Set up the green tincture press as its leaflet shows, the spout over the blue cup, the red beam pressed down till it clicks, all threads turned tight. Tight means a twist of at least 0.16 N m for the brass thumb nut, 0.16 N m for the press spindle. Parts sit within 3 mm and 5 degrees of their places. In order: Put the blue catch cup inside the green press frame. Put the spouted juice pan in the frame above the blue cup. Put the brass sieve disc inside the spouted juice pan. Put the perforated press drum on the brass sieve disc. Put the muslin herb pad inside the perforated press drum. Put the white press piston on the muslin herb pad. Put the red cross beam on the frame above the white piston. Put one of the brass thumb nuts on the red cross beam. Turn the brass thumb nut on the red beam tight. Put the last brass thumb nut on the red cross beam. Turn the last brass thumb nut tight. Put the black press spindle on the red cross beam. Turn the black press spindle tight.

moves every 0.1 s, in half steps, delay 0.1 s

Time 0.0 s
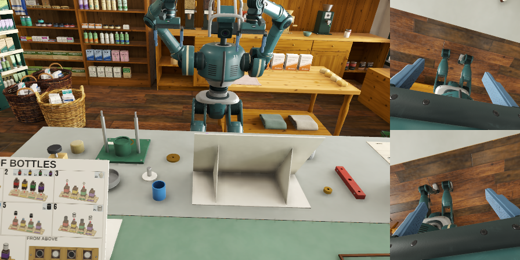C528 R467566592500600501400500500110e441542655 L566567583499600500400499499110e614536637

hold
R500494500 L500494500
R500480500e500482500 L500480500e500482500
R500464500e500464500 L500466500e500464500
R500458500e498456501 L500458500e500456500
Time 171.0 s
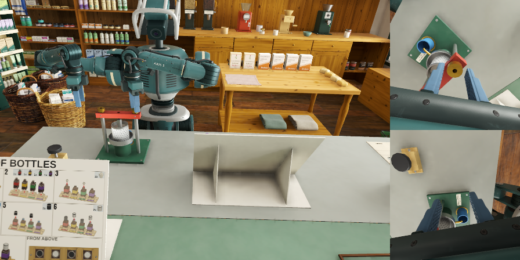C528 R377618519500600500479500598062e324582570 L442610505500600501551501414040e514573512

R465558417500442500500 L564464506500488500500e563456518
R463558413500440500500 L589486511500486500500e590478518
R464558411498438501500 L606506514500484500500
R464558411498438501500 L610518514500484500500
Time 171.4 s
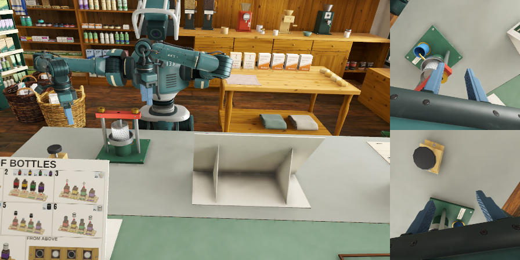C528 R369630501500600501439499579078e326582562 L459606507499600500559500420040e532568515

R464558415497440499500 L610524514502484499500
R466554419497444499500 L610524514502484499500e603522540
R473542437498456501500 L607522513501484497500
R484526459498472501500 L602520511499486498500
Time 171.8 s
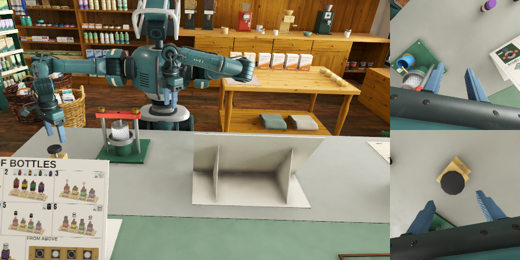C528 R362641485500600501413500550078e329583553 L482611510499600500569500427040e554574523

R492512479498486501500 L579516510500490500500
L551512508502492499500
L522506504
hold
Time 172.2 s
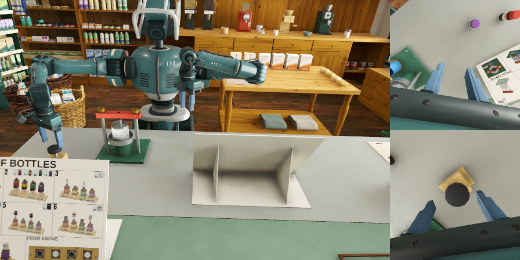C528 R361643482500600500410500544078e330583551 L495614512500600500573501432040e564577530

L500500500
hold
R500502500
R499512503
R498526505
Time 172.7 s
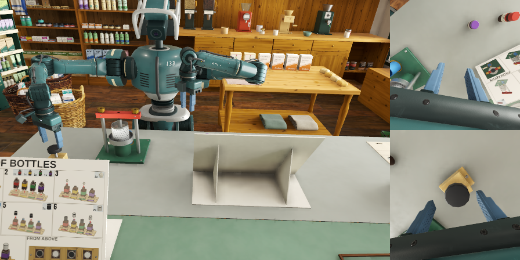C528 R361644483500600500410500544078e330584551 L495614512500600501573500431040e564577530

R498540505
R500548504501500497460
R499542503501500497460e501504497
R498530501500500500460
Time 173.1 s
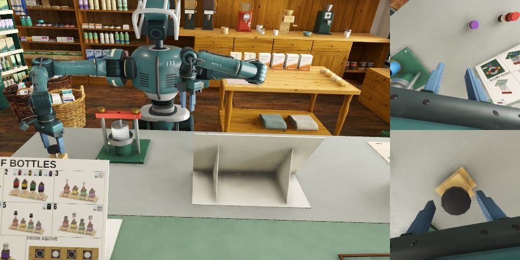C528 R361653484501600501410500544069e330586551 L495614512500600500573500431040e564577530

R500514500498500501460
R501506502500500500460
R500500500500500500460
R500500500500500500490
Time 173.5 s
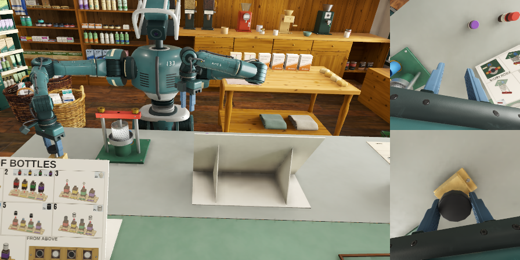C528 R361655484500600500410500544052e330586551 L495614512500600500573500431040e564577530

R500500500500500500490
R500500500500500500490
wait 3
R500484500
R500464500
R502442499
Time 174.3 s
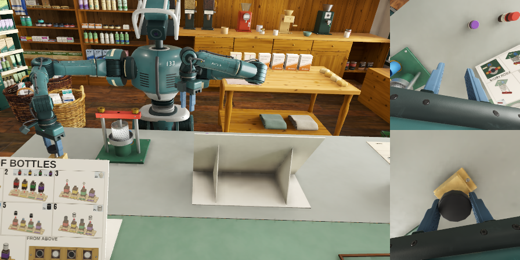C528 R361653483500600500410500544052e330585552 L495614512500600501573500431040e564577530

R503432501500496500500
R504434500500470500500
R508444503500442500500
R515452504500428500500
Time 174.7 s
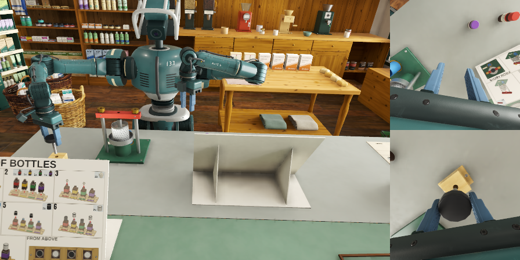C528 R361639484500600500405500530052e330583552 L495614512500600500573500431040e564577530

R522454504500424500500e504484496
R528458506500422500500e507480492
R533460508500422500500e507484492
R536464509500420500500e508488489
